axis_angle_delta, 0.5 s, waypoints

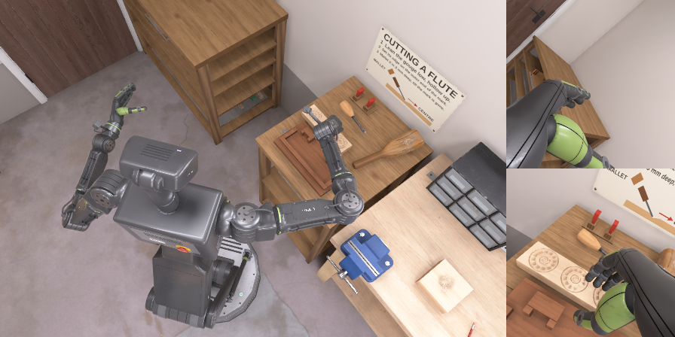R 572 -393 971, 14 22 -97, 83 -55 0, 43, tips 15 18 125, 21 77 126, 4 75 126, -13 77 122, -28 82 110. L 458 343 1097, 71 -71 5, -70 -71 -10, 96, tips 15 12 123, 21 -106 124, 4 -106 125, -13 -107 122, -28 -104 102. Base. Camera -244 -344 2278, 40 13 -91, 26 -97 -2

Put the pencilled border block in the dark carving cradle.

right position: 6.6 -1.1 -3.6; rotation: 0.03 -0.01 -1.00 5.7; gripper: 8.8; thumb: 0.0 -2.2 0.0; index: 0.0 2.2 0.0; middle: 0.0 2.3 -0.1; ring: 0.0 2.2 -0.1; little: 0.0 1.7 -0.5
left position: 0.0 0.0 0.0; rotation: -0.35 -0.94 0.00 0.1
